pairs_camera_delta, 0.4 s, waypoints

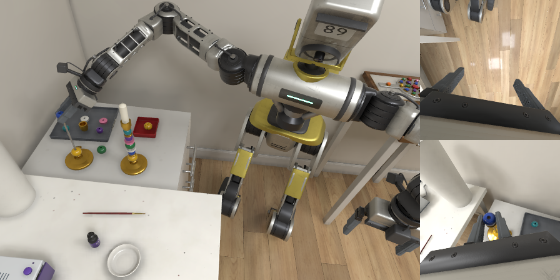R -459 -75 843, -71 68 17, -50 -66 56, 25. L 388 235 648, -8 68 73, 92 33 -21, 110. Base. Camera 819, 8 -68 -73

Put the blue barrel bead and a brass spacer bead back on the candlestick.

R: position x=-8 y=+62 z=+67 rotation rx=+0.0 ry=-0.1 rz=+0.0 grip=-11 | L: position x=+0 y=+0 z=+0 | base forward=+0 left=+0 turn_left=+0.0
